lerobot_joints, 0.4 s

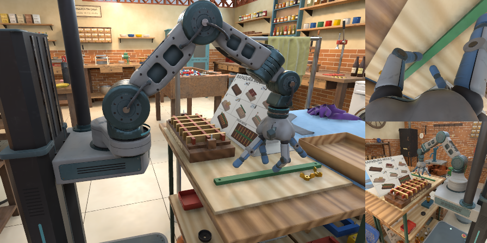R joints 71 -68 37 91 0 52 -95, 546 -177 833, -1 0 -100, -4 100 0, 32, tips 0 -25 157, 124 0 139, 0 26 157, -124 0 138. Torso joints 542. Base. Camera 123 -736 1187, 22 92 -31, 97 -23 -1
{"j1.pos": 70.8, "j2.pos": -68.0, "j3.pos": 36.8, "j4.pos": 91.2, "j5.pos": -0.2, "j6.pos": 52.4, "j7.pos": -94.9, "grip.pos": 20, "thumb_x.pos": 0.0, "thumb_y.pos": -24.9, "thumb_z.pos": 157.0, "index_x.pos": 123.6, "index_y.pos": 0.0, "index_z.pos": 138.5, "middle_x.pos": 0.0, "middle_y.pos": 25.8, "middle_z.pos": 157.3, "ring_x.pos": -123.8, "ring_y.pos": 0.0, "ring_z.pos": 138.4, "t1.pos": 541.7, "forward.pos": 0.0, "left.pos": 0.0, "turn_left.pos": 0.0}

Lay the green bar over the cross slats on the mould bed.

{"j1.pos": 70.5, "j2.pos": -67.7, "j3.pos": 37.4, "j4.pos": 90.8, "j5.pos": 0.3, "j6.pos": 52.0, "j7.pos": -95.1, "grip.pos": 20, "thumb_x.pos": 0.0, "thumb_y.pos": -25.0, "thumb_z.pos": 156.9, "index_x.pos": 123.0, "index_y.pos": 0.0, "index_z.pos": 138.7, "middle_x.pos": 0.0, "middle_y.pos": 25.9, "middle_z.pos": 157.2, "ring_x.pos": -123.8, "ring_y.pos": 0.0, "ring_z.pos": 137.9, "t1.pos": 541.7, "forward.pos": 0.0, "left.pos": 0.0, "turn_left.pos": 0.0}
